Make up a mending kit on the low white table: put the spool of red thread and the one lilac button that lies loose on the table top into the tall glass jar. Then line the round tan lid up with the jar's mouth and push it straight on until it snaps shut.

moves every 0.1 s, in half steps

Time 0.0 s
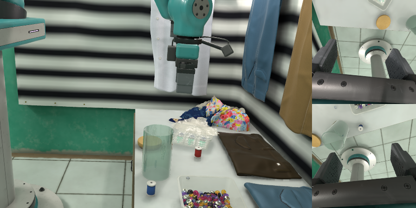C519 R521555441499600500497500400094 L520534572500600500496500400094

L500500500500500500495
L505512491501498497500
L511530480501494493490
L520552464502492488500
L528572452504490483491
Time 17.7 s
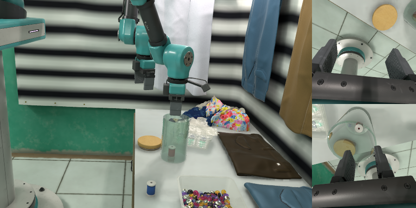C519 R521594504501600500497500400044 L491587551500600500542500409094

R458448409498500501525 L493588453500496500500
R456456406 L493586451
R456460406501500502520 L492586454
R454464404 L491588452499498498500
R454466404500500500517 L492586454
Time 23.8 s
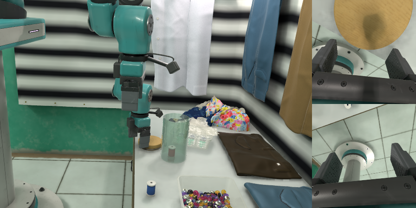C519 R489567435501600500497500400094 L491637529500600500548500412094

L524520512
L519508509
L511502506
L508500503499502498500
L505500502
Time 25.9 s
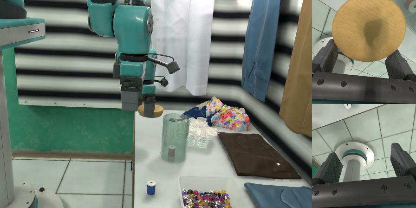C519 R489567435500600500497500400094 L494601527501600500547499412092

L542432456
L560458447
L573486441
L578508442
L570516449
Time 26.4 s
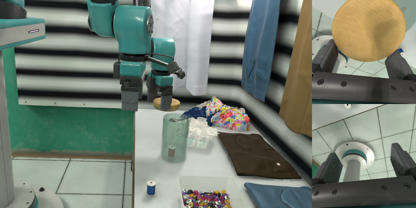C519 R489567435501600500497500400094 L510592513500600499547499412092

L552516463
L532512478
L513506490
hold
hold
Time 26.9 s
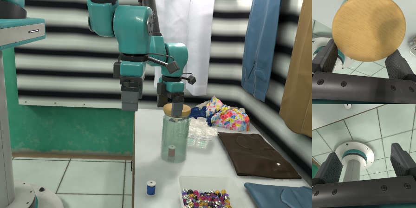C519 R489567435501600500497500400094 L518594507500600500547500412092

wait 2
L501502502
L502508504
L502510504
L503510503
L503510503
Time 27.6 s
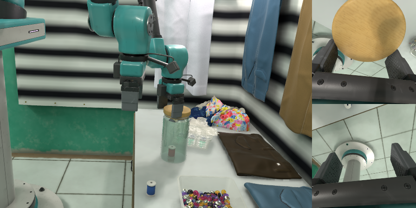C519 R489567435501600500497500400094 L518596508500600500547500412092

L501510502
L501510502
L502512499
L500512500
L500512500
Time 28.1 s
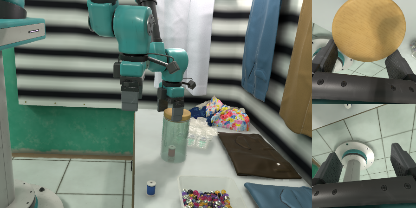C519 R489567435501600500497500400094 L518599508500600500547500412092

L500510500
L500510500
L500508500
L498510501
L496512502
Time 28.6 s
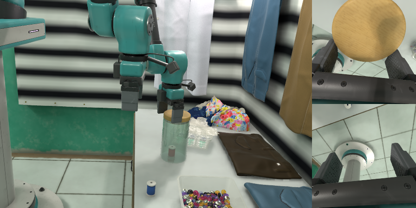C519 R489567435501600500497500400094 L518601508501600500547500412092

L496514502
L496516502
hold
hold
L498508501
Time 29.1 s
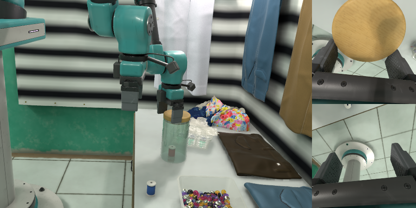C519 R489567435501600500497500400094 L518601508501600500547500412092

L501502502499500503510
hold
L497498499
L489490494500500500500
L477478486
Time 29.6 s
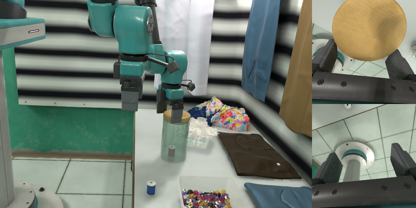C519 R489567435500600500497500400094 L517600508500600500547500412094

L464458480
L458440478
L464426482
L472426486
L484440492
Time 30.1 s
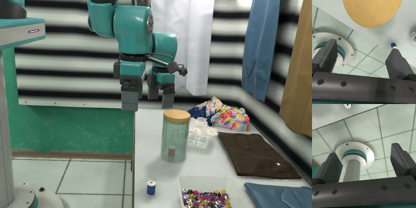C519 R489567435500600500497500400094 L508584503501600500547500412094

L492458497
L497478499
hold
hold
hold
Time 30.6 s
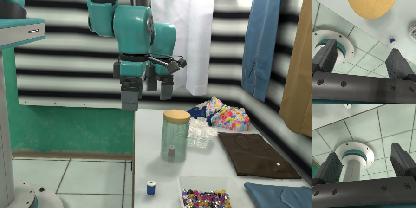C519 R489567435500600500497500400094 L507578502500600500547500412094

hold
hold
hold
hold
hold
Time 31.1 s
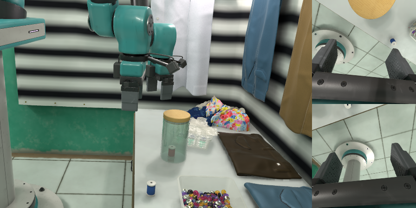C519 R489567435501600500497500400094 L507578502500600500547500412094

done
